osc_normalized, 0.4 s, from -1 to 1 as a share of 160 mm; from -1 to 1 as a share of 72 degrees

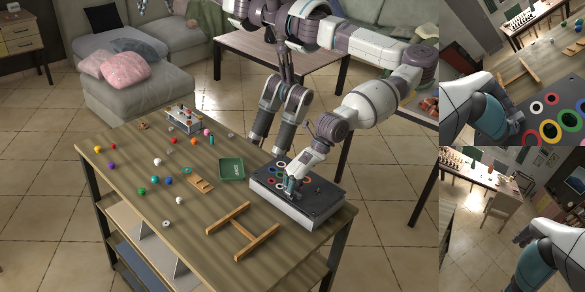R 419 -459 1312, -1 0 -100, 90 -44 -1, 119, tips 21 -14 152, 30 130 154, 6 130 155. L 596 629 990, -1 -2 -100, -100 -2 1, 9, tips 22 -44 153, 29 -73 154, 6 -74 154. Base. Camera 1390 1165 1862, -52 -61 -60, -76 65 0

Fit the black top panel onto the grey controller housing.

[0.000, 0.000, 0.000, 0.000, 0.000, 0.000, -1.00, 0.000, 0.000, 0.000, 0.000, 0.000, 0.000, 0.000, 0.000, 0.000, 0.005, -0.004, -0.064, 0.000, 0.000, 0.000, 1.00, 0.000, 0.000, 0.000, 0.000, 0.000, 0.000, 0.000, 0.000, 0.000, 0.000, 0.000, 0.000]
